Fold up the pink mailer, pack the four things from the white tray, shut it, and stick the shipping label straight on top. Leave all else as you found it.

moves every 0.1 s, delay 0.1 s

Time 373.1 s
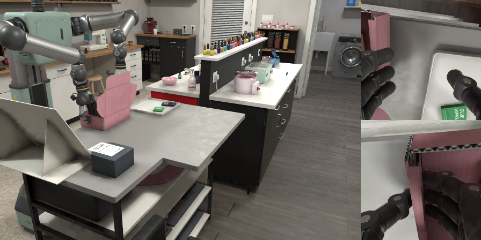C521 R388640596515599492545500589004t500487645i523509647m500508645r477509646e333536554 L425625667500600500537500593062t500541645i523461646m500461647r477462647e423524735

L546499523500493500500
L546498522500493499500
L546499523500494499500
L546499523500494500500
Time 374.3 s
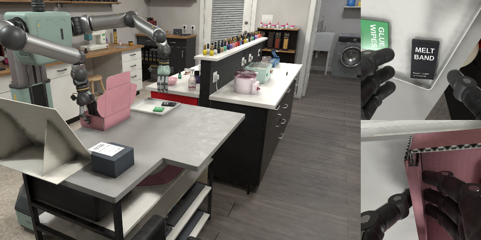C521 R388640597515599492545500589004t500487645i523509647m500508645r477509646e333536554 L476625692500600500513500599062t500541645i523461646m500461647r477462647e423526738

hold
hold
hold
L498500499
hold
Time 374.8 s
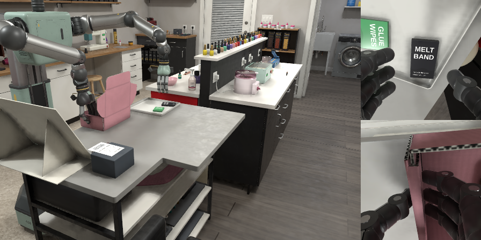C521 R388640597515599492545500589004t500487645i523509647m500508645r477509646e333536554 L475625691500600500513500599062t500541645i523461646m500461647r477462647e423526738

hold
hold
L505512494498500500500t500502500i500498500m500498500r500497500
L511526488496500501500
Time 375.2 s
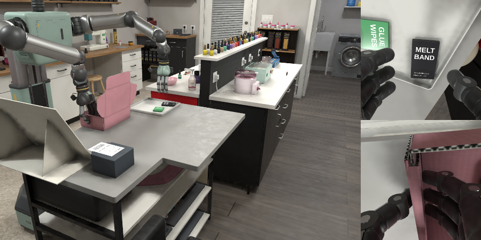C521 R388639597515599492545500589004t500487645i523509647m500508645r477509646e333536554 L477629689500600498513502599063t500541645i523461646m500461647r477461647e423527737

L512532486495501501500
L512529487494501500500
L507522492
L501515498
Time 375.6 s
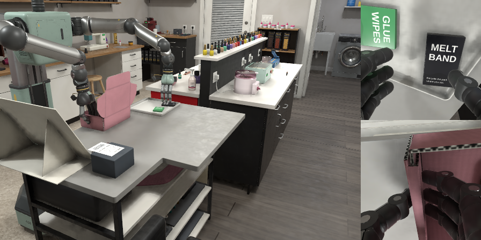C521 R388640596515599492545500589004t500487645i523509647m500508645r477509646e333536554 L481640685498600492514508599065t500542645i523460646m500460647r477459647e424537729

L498512500
L498511500
L499506500
hold
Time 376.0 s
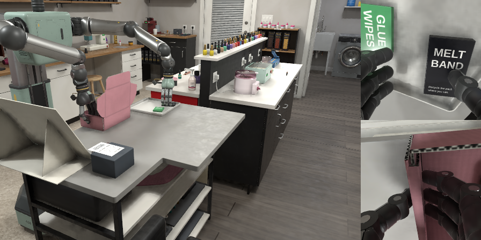C521 R388640597515599492545500589004t500487645i523509647m500508645r477509646e334536554 L481644685499600492514508599065t500542645i523460646m500460647r477459647e424540727

hold
L498501496
L497501491
L497500488
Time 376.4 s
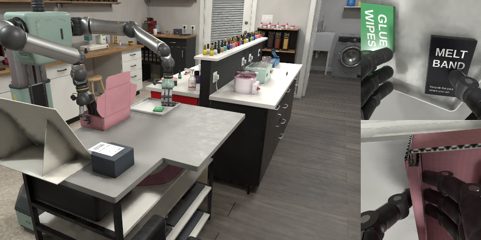C521 R388640597515599492545500589004t500487645i523509647m500508645r477509646e334536554 L481644683499600492513508599067t500544645i523460646m500460647r477459647e423540726

L497498489
L498493498500500500500t500498500
L499487508502500500500
L500485518505500499500
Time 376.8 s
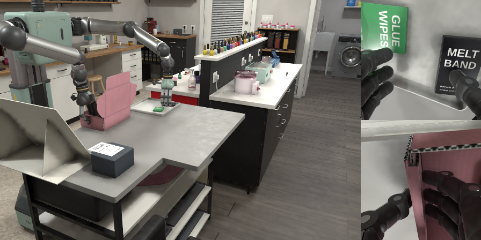C521 R388640596515599492545500589004t500487645i523509647m500508645r477509646e333536554 L481641682499600495514505599066t500543645i523460646m500460647r477459647e423539725

L501489523507500499500
L501494516
L499497505
hold
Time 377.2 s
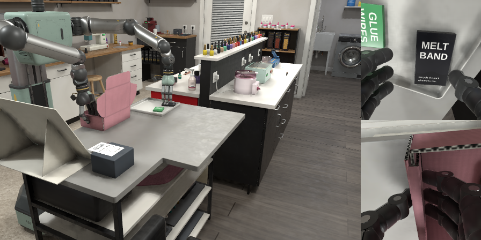C521 R388640596515599492545500589004t500487645i523509647m500508645r477509646e333536554 L482639688500600500514500599066t500543645i523460646m500460647r477459647e424536726

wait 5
L498499501
hold
hold
Ri500490496m500486494
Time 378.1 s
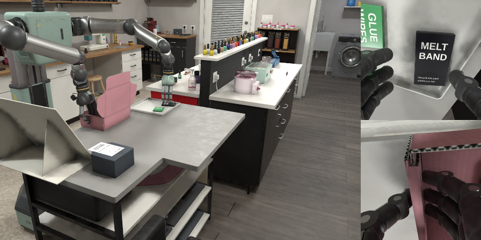C521 R388640597515599492545500589004t500487645i523509647m500508645r477509646e333536554 L482639688500600500514500599066t500543645i523460646m500460647r477459647e424536726

L496502504
L491507510t500496500i500502500m500502500r500502500
L489510512t500499500m500501500r500501500
L491511511t500498500
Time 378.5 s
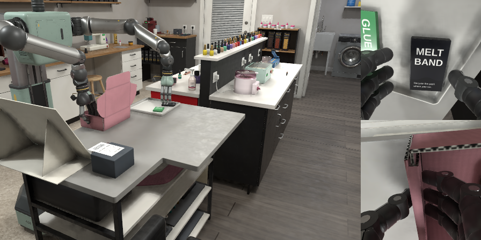C521 R388640596515599492545500589004t500487645i523509647m500509646r477509646e333536554 L479642691500600500514500599063t500541645i523461646m500460647r477460647e424537731

L495510506t500493499i500504500m500504499r500504499
L497509502t500499500i500501500m500501500r500500499
L498509500t500495500i500503500m500503500r500503500e500503492
L498509501t500502500i500499500m500499500r500500501e500505493
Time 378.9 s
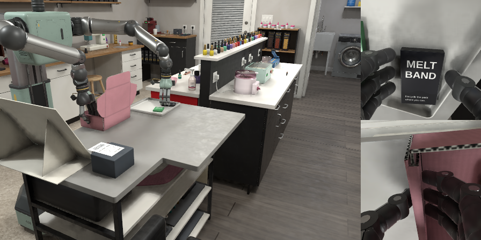C521 R388640597515599492545500589004t500487645i523509647m500509646r477509646e333536554 L478646693500600500514500599059t500538645i523463646m500462646r477461646e424539732

L499506501
Lm500499500
hold
Lt500502500r500499499
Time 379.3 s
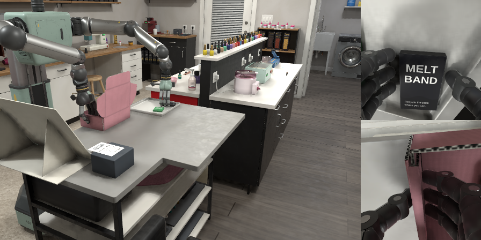C521 R388640596515599492545500589004t500487645i523509647m500509646r477509646e333536554 L478647693500600500514500599059t500539645i523462646m500462646r477462647e424539732

hold
L500501500t500503500
L502501499
Lt500503501r500500501
L501501501i500499501
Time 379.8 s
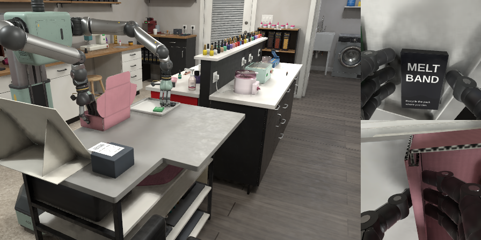C521 R388640596515599492545500589004t500487645i523509647m500509646r477509646e333536554 L479647692500600500514500599060t500540645i523463646m500462646r477461646e424540730

hold
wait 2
Lt500497500i500503500m500503500r500504500
Lt500495500i500505500m500505500r500505500
hold
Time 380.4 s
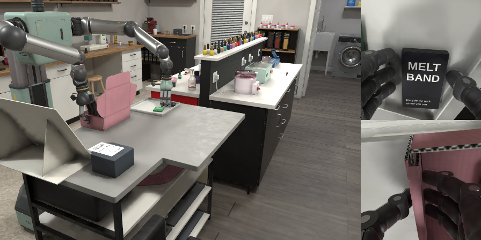C521 R388640596515599492545500589004t500487645i523509647m500509646r477509646e333536554 L479647692500600500514500599056t500539645i523464647m500465646r477464647e424540730

Lt500495500i500505500m500505500r500505500
Lt500495500i500505500m500505500r500505500
Lt500495500i500505500m500505500r500505500
Lt500495500i500505500m500505500r500505500
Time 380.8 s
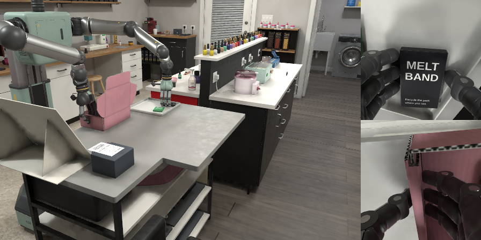C521 R388640596515599492545500589004t500487645i523509647m500509646r477509646e333536554 L479647692500600500514500599050t500536645i523467647m500469646r477468647e424540730

L499499500t500499500i500505500m500499500r500506500
L498494499i500505500m500499500r500501500
L498485497t500497500i500501500m500501500r500501500
L498477495t500493498i500501499m500504499r500502499
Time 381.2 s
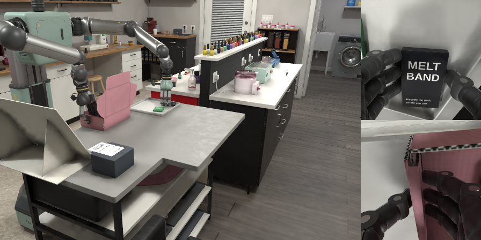C521 R388640597515599492545500589004t500487645i523509647m500509646r477509646e333536554 L479645691500600500514500599051t500537645i523470647m500469647r477470647e424538731

L497479496t500489498i500503499m500505499r500505499
L498489498i500504499m500505499
Li500505499
hold
